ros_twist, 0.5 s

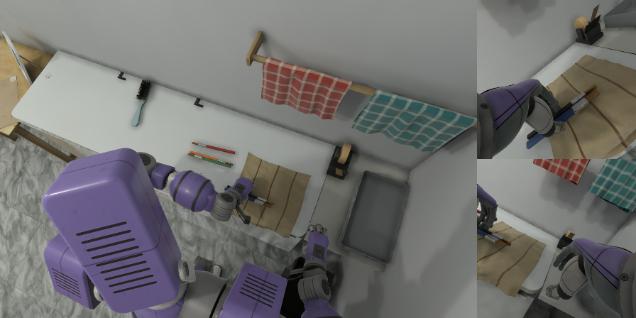R 315 -279 882, 26 16 -95, 97 -1 26, 42, tips 15 18 125, 21 75 125, 4 75 125, -13 76 122. L 385 -21 844, 0 0 -100, -100 9 0, 20, tips 15 -29 124, 21 -64 125, 4 -63 125, -12 -61 121. Base. Camera 144 -190 1965, 30 21 -93, 39 -92 -8

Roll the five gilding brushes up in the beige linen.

right_twist: {linear: {x: 0.000, y: 0.000, z: 0.000}, angular: {x: 0.00, y: 0.00, z: 0.00}}
right_gripper: {position: 0.042}
right_thumb: {thumb_x: 0.000, thumb_y: 0.000, thumb_z: 0.000}
right_index: {index_x: 0.000, index_y: 0.000, index_z: 0.000}
right_middle: {middle_x: 0.000, middle_y: 0.000, middle_z: 0.000}
right_ring: {ring_x: 0.000, ring_y: 0.000, ring_z: 0.000}
left_twist: {linear: {x: -0.009, y: -0.118, z: -0.028}, angular: {x: 0.00, y: 0.00, z: 0.00}}
left_gripper: {position: 0.005}
left_thumb: {thumb_x: 0.000, thumb_y: 0.000, thumb_z: 0.000}
left_index: {index_x: 0.000, index_y: 0.000, index_z: 0.000}
left_middle: {middle_x: 0.000, middle_y: 0.000, middle_z: 0.000}
left_ring: {ring_x: 0.000, ring_y: 0.000, ring_z: 0.000}
cmd_vel: {linear: {x: 0.000, y: 0.000}, angular: {z: 0.000}}
